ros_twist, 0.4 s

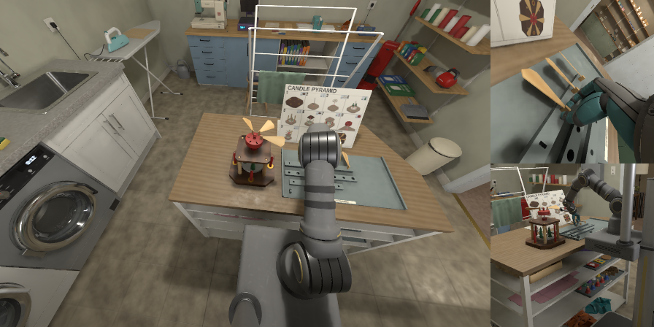R 525 -179 42, -3 0 -100, 0 -100 0, 4, tips 13 27 105, 13 52 105, 6 36 62. Base. Camera 12 167 709, 58 6 -81, 11 -99 0

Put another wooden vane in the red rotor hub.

twist: {linear: {x: 0.000, y: -0.001, z: -0.001}, angular: {x: 0.00, y: 0.00, z: 0.00}}
gripper: {position: 0.000}
thumb: {thumb_x: -0.002, thumb_y: 0.015, thumb_z: 0.000}
index: {index_x: 0.001, index_y: -0.015, index_z: 0.000}
middle: {middle_x: 0.000, middle_y: 0.000, middle_z: 0.000}
cmd_vel: {linear: {x: 0.000, y: 0.000}, angular: {z: 0.000}}
